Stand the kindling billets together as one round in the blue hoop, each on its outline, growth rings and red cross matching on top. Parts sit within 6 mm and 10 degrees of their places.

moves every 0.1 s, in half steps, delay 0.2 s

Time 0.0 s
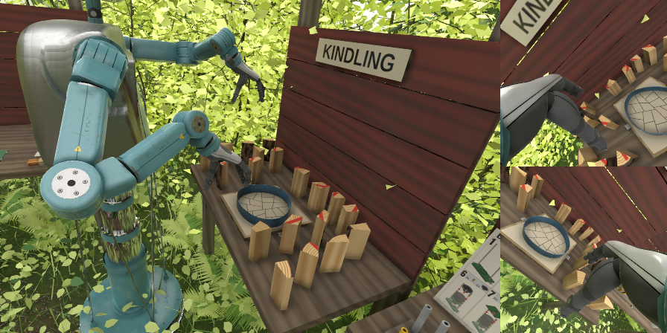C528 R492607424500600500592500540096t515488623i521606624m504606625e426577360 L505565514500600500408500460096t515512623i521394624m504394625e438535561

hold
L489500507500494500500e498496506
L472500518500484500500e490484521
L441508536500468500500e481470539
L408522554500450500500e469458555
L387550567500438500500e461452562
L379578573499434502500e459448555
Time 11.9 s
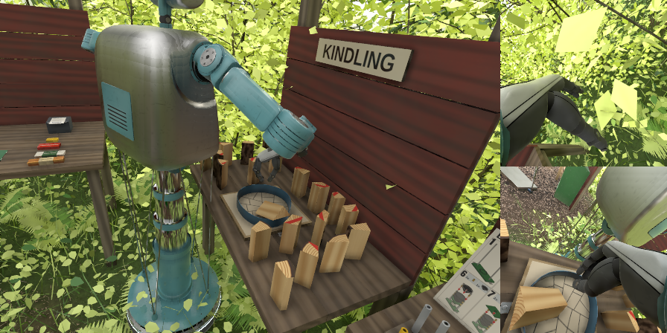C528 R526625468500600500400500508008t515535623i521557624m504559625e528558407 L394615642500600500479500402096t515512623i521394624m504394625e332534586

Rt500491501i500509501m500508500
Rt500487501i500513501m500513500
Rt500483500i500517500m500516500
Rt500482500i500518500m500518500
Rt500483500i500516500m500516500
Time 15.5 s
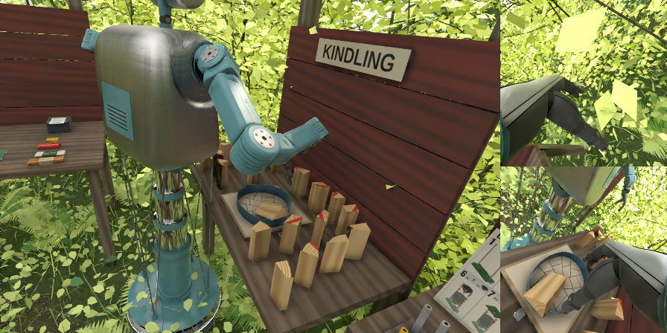C528 R536622468501600501445500583094t515492624i521601626m504601625e504569398 L394615642500600500479500402096t515512623i521394624m504394625e332534586

R497534500501580496500
R497534500500580497500
R497536503500580497500
R497536503500582497500
R497536503500582497500
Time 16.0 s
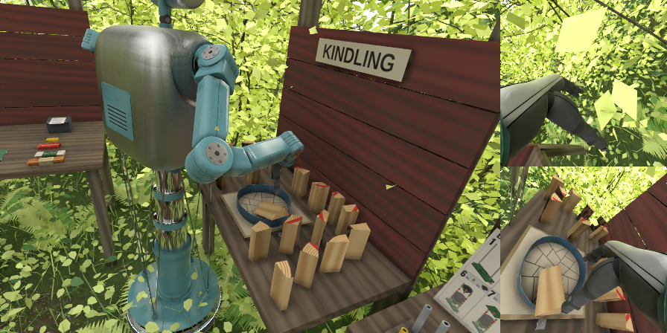C528 R536631468504600499516500599094t515492624i521601626m504601625e478578400 L394615642500600500479500402096t515512623i521394624m504394625e332534586

R497536503498580499500e413534557
R497536503498578499500e431524552
R499536502498572499500e440522556
R499536502498554499500e456520552
R500536500498536499500e476514535
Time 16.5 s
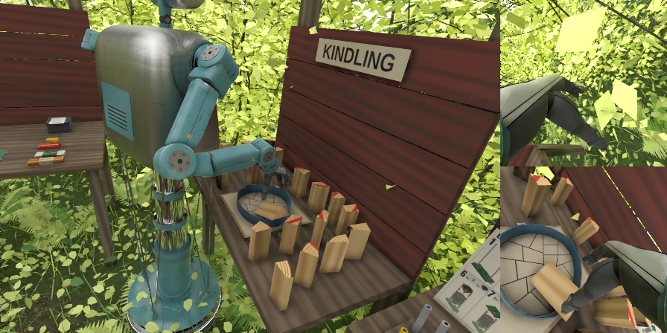C528 R535641469503600496577500563094t515492624i521601626m504601625e456587415 L394615642500600500479500402096t515512623i521394624m504394625e332534586

R501536498498518499500e496506507
R500532500e510498488
R498524499e514494483
R500516497e512496486
Re506498492
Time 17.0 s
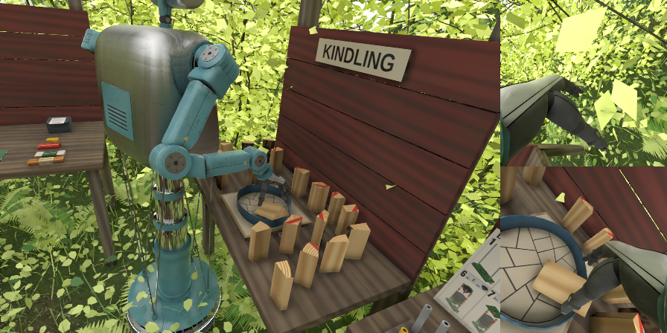C528 R535649469503600495587500550094t515492624i521601626m504601625e455588418 L394615642500600500479500402096t515512623i521394624m504394625e332534586

R500502500
hold
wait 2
R501514498e509498492
R501530498e519498487
R501540498e523498485
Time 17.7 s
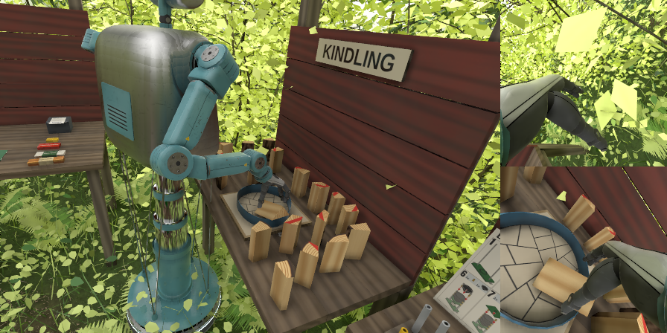C528 R535650469503600495587500550094t515492624i521601626m504601625e456588416 L394615642500600500479500402096t515512623i521394624m504394625e332534586

R501540498e524500486
R501538498e524500486
R501534498e523500488
R501526498e519498493
R501520498e514500496
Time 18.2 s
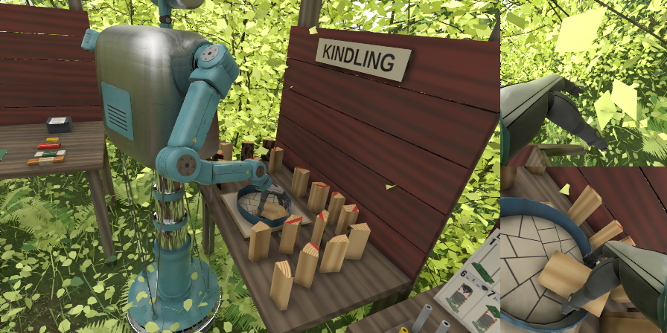C528 R535660468503600495587500550094t515492624i521601626m504601625e463588413 L394615642500600500479500402096t515512623i521394624m504394625e332535586

Re507500498
R500504500
hold
hold
Rt500502500m500497500
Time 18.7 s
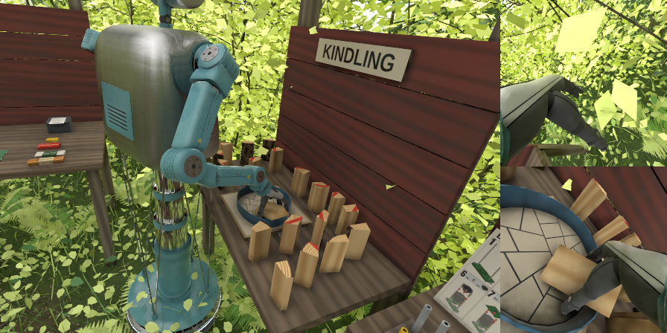C528 R535664468503600495587500550094t515492624i521601626m504601625e465587412 L394615642500600500479500402096t515512623i521394624m504394625e332534586

Rt500508500i500495500m500492500
Rt500511500i500491500m500488500
Rt500511500i500490499m500488500
Ri500492499m500488500
Rt500499500i500502500m500501500
Rt500507501i500498501m500501500
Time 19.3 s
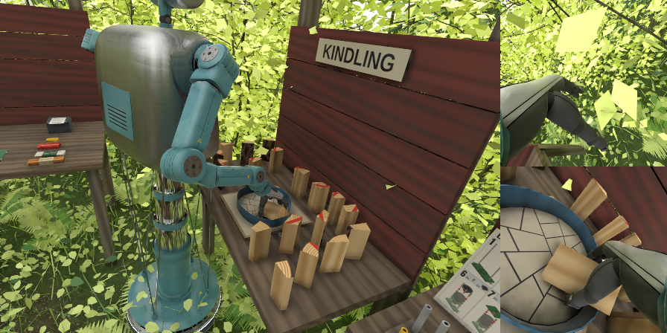C528 R535664468503600495587500550071t515503625i521592625m504587625e464587412 L394615642500600500479500402096t515512623i521394624m504394625e332534586

Rt501516500i500492501m500500499
Rt501522499i500487501m500495499
Rt501519499i500487501
Rt501519498i499483500m500493500
Ri499482500
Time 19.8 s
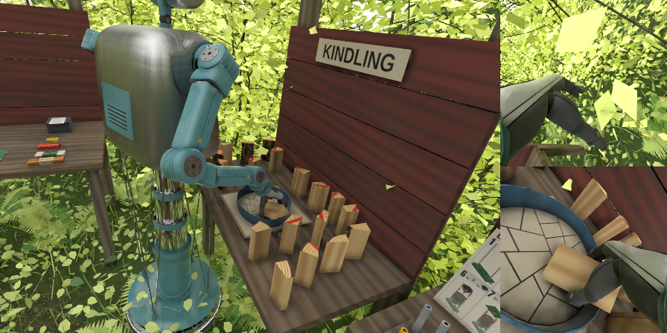C528 R535664468503600495587500550067t515508625i522594626m504586625e464588412 L394615642500600500479500402096t515512623i521394624m504394625e332534586

hold
Rt501520499m500497500
hold
R500498500
R500494500
R500488500
R500478500498500499500
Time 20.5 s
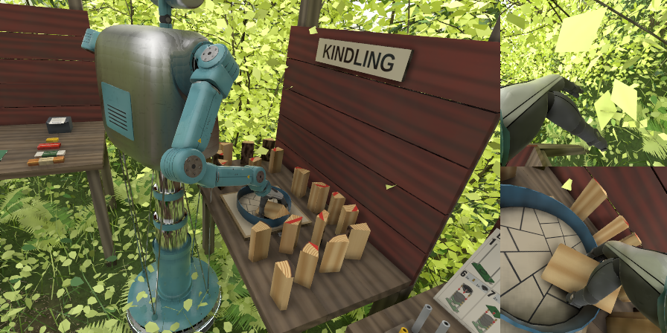C528 R535664468503600495587500550066t515506624i521591625m504583625e464587412 L394615642500600500479500402096t515512623i521394624m504394625e332534586

R499470502497498497500
R496464502488490493500
R496462502480480486500
R493462505474472481500
R491464505472466477500e499486486
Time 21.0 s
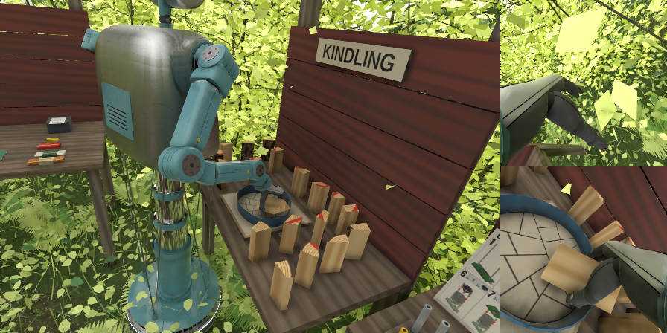C528 R535657468508599489584500554066t515507624i521591625m504583625e463585410 L394615642500600500479500402096t515512623i521394624m504394625e332534586

R491466505471466473500e496486486
R490470502472466471500e488486490
R490478502473464470500t503521498i499485500
R489488501474464468500
R492496501479466466500e482484493
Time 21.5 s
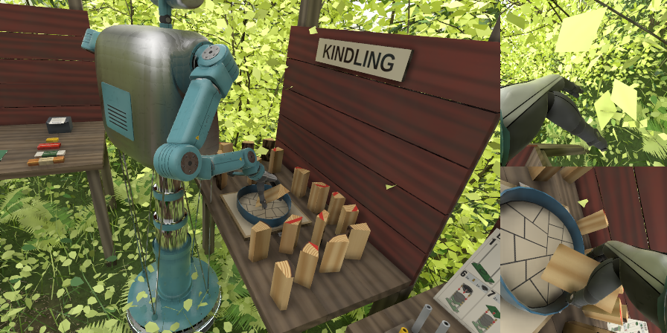C528 R534647468536589471564499577066t515507624i521591625m504583625e460582407 L394615642500600500479500402096t515512623i521394624m504394625e332534586

R490502499480466465500e492482488
R490504499483466465500t501519499i499484500e493482486
R491506498484466463500e489486491
R491504498487464460500e502488488
R490506497488464461500e525488479
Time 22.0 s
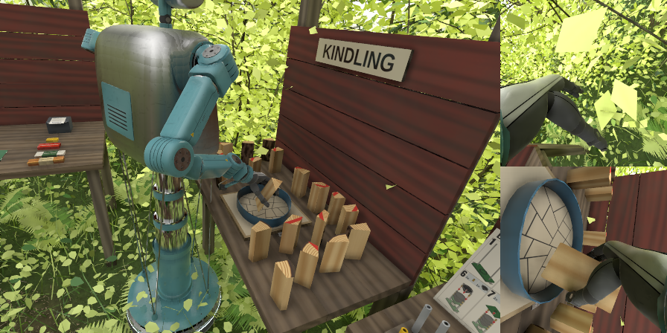C528 R533646468567568472539500592065t516508624i521592625m504584625e457578406 L394615642500600500479500402096t515512623i521394624m504394625e332534586

R493506496492466462500e553490471
R496504499497468463500e566494474
R497502500497474472500t500520499
R497500500500484482500
hold
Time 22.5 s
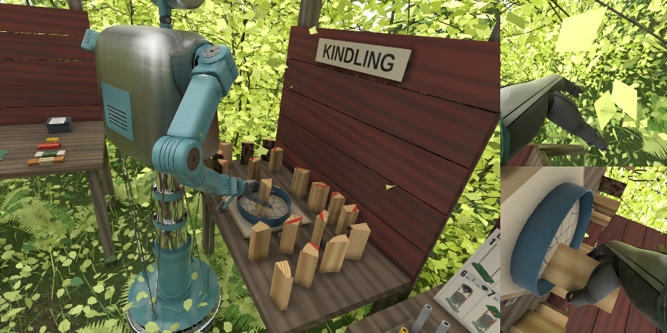C528 R531647468593536494506500600066t516507624i521592625m504583625e468576400 L395615642500600500479500402096t515512623i521394624m504394625e332534586

R500498500500498497500
hold
hold
hold
R501506496500500503500
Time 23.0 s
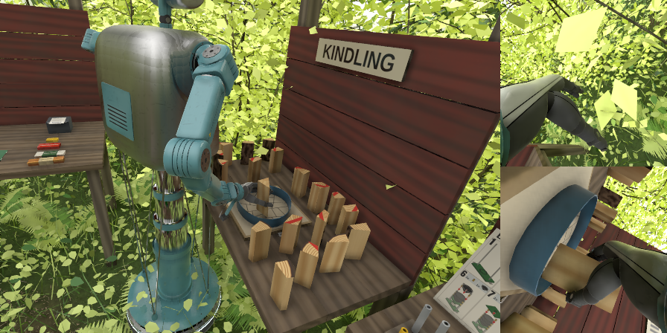C528 R531646469595531499501500600066t515507624i521592625m504584625e471576399 L394615642500600500479500402096t515512623i521394624m504394625e332534586

R501512490
R500514487501500506500
R500514487501500506500
R502514488501500506500
R501514490501500506500
R501516493
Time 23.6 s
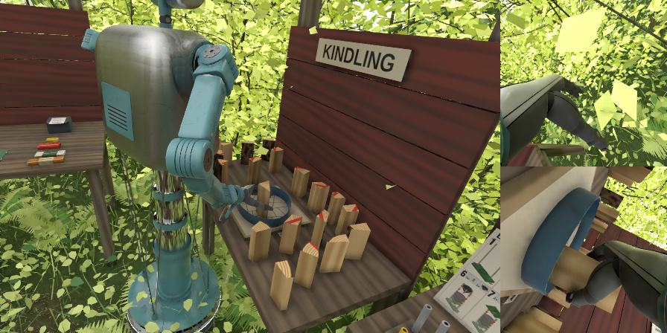C528 R531650466594534499501499600066t515507624i521592625m504584625e473575398 L394615642500600500479500402096t515512623i521394624m504394625e332534586

R500514497
R500508500
hold
hold
hold
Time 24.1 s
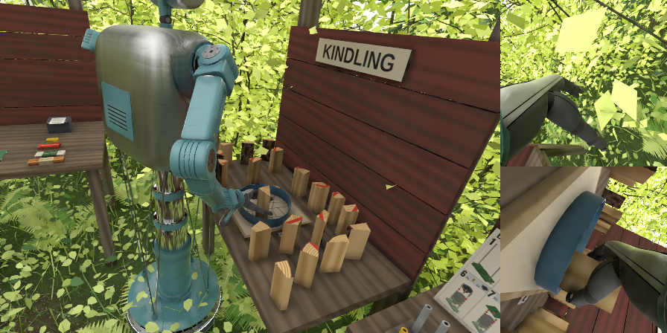C528 R531653465593536499501499600066t515507624i521592625m504584625e474576399 L394615642500600500479500402096t515512623i521394624m504394625e332534586

R500502500
R500504500501502498500t500520499
R500506500
R500504500500500500500
R499504502
R500500500500500500500
hold
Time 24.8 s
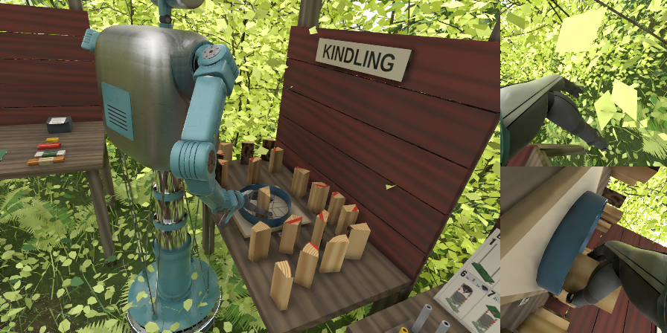C528 R531654465593535499502499600066t514507624i520592625m504583625e474577400 L394615642500600500479500402096t515512623i521394624m504394625e332534586

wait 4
Rt501512500i500490501m500498500
Rt500502500i500498500m500499500
Rt500499500i500501500m500501500
Rt500499500i500501500m500502500
Rt500499500i500502500m500503500
Rt500498500i500502500m500503500
Rt500493500i500507500m500510500
Rt501486499i500511499m500515500
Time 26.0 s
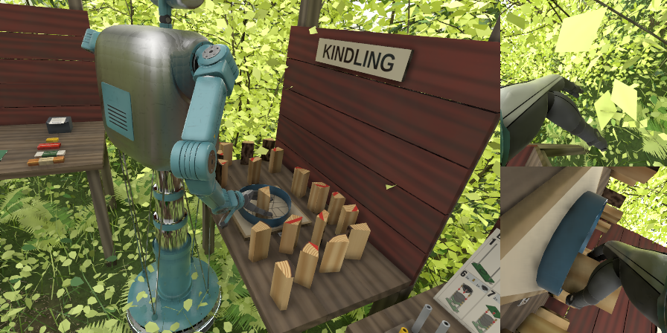C528 R531654465594535499502499600072t514504624i520595625m504586625e474577400 L394615642500600500479500402096t515512623i521394624m504394625e332534586

Ri501509499m500515500
Rt501493500i501503500
Ri500498501
Ri500497501
R497496500
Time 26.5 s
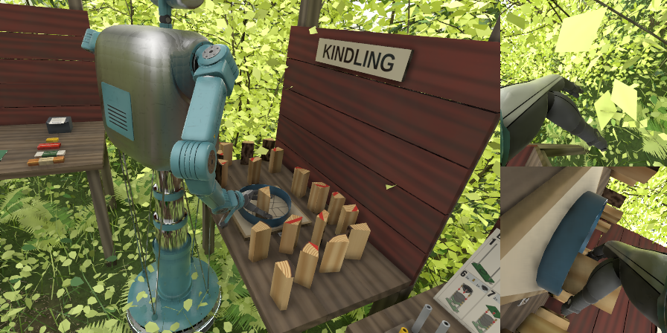C528 R531654465594535499502499600096t515490624i521605624m504603625e474577400 L394615642500600500479500402096t515512623i521394624m504394625e332534586

R496484499
R494468501
R490446499
R489430501
R489420501
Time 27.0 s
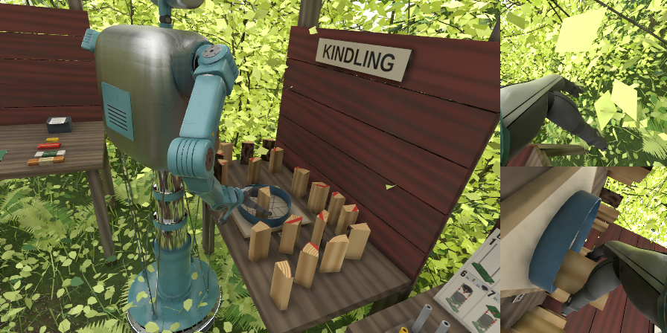C528 R530647465593535499502499600096t515491624i521603625m504603625e472573397 L394615642500600500479500402096t515512623i521394624m504394625e332534586

R494424501500500500500
R499442502
R504456511504500501500e548474480
R504466511503502505500e627474479
R513480519499510520500e625484490
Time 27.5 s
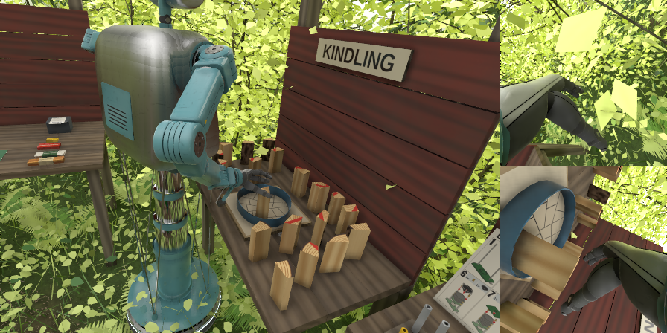C528 R529631465593536498502499600096t515491624i521603625m504603625e468563392 L394615642500600500479500402096t515512623i521394624m504394625e332534586

R523488535497516534500e569504505
R526490556503522547500e554524516
R527492564508524553500e575532526
R533494567511524561500
R536496569514526564500
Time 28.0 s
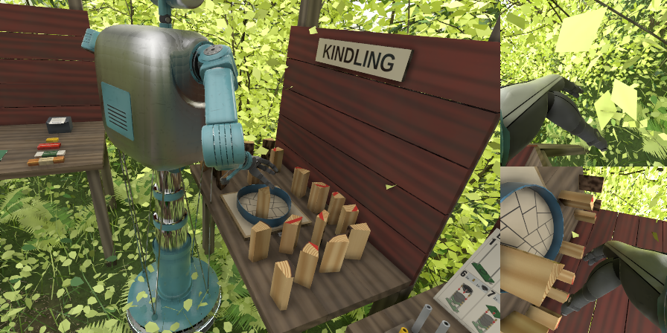C528 R534627476576564487518499598096t515491624i521603625m504603625e496564393 L394615642500600500479500402096t515512623i521394624m504394625e332534586

R531496565517526564500
R528496554521528565500
R521498534524528562500
R516498516525526557500
R507498504521522546500
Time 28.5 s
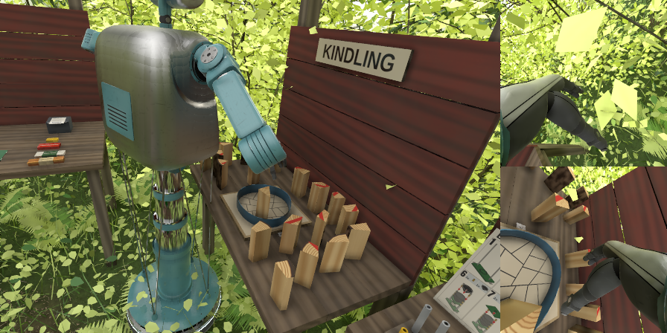C528 R540627490531594487539500592096t515491624i521603625m504603625e514568402 L394615643500600500479500402096t515512623i521394624m504394625e332534586

R503500500517516533500
R501500498510508516500
hold
hold
R500502500500500500500
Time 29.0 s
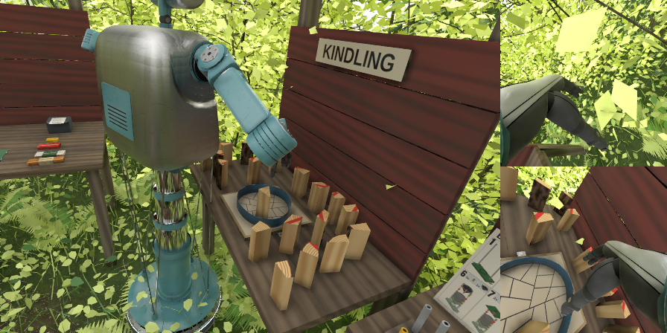C528 R541626492500600500552500585096t515491624i521603625m504603625e519561401 L394615642500600500479500402096t515512623i521394624m504394625e332534586

hold
hold
R493500515500490500500t500502500i500498500m501499500
R484500531500478500500t500508500i500492500m501493500
R475500555500460500500t500513500i500487500m500488500
R468500575500446500500t500512500i500489500m500488500e559512557
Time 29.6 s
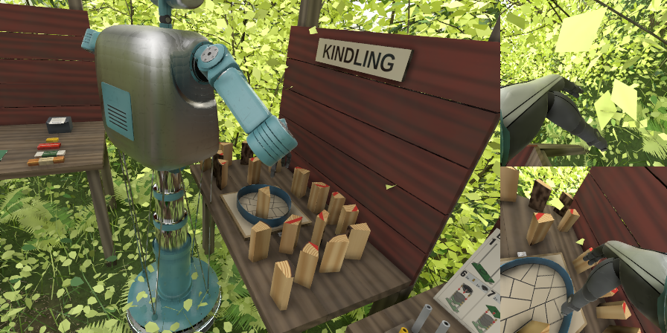C528 R539627494500600500548500588095t515492624i521601625m504603625e522561403 L394615642500600500479500402096t515512623i521394624m504394625e332534586

R464500590500434500500t500505500i500495500m500495500e541548573
R456502599502428501500t500502500e528570588
R451506605502424501500t500501500i500499500m500497500e529570605
R453512606502424501500e525564620
R457516602502426501500e515556625
